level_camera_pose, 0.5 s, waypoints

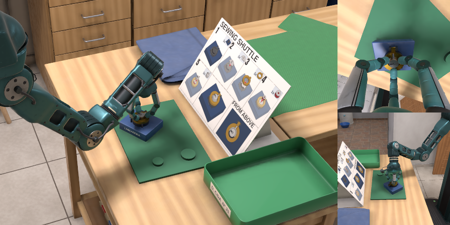R -50 1148 1395, 0 100 0, 39 0 -92, 25, tips 0 -21 152, 18 10 152, -18 11 152. Camera 1220, 2 63 77, 100 -3 0
R487787599500600500539500408025t500500500i500500500m500500500

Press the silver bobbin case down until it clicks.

R487784599500600500539500408021t500503500i497499500m503499500
